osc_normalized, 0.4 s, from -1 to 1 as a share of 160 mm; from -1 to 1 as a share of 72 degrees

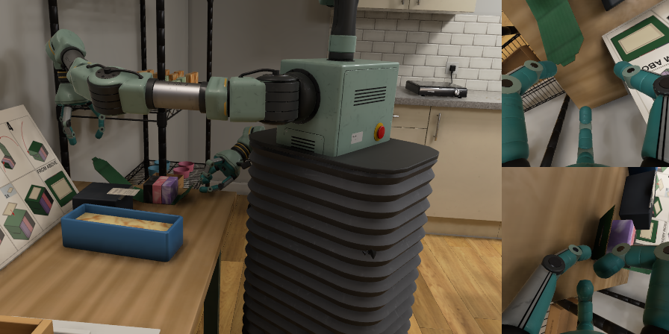R 355 153 808, 5 86 -51, 70 33 63, 9, tips 0 0 146, 16 9 108, -17 9 109. L 576 409 957, -8 -6 -99, -62 78 0, 76, tips 0 46 146, 39 -23 147, -40 -23 147. Base. Camera -595 983 1258, 65 -70 -29, -73 -69 4

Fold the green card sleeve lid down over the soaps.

[0.000, 0.000, 0.000, 0.000, 0.000, 0.000, 0.87, 0.000, 0.000, 0.000, 0.000, 0.000, 0.000, 0.000, 0.000, 0.000, 0.003, -0.042, -0.073, 0.021, 0.014, 0.241, 0.47, 0.000, -0.094, -0.069, -0.092, 0.055, -0.062, 0.094, 0.052, -0.062, 0.000, 0.000, 0.000]
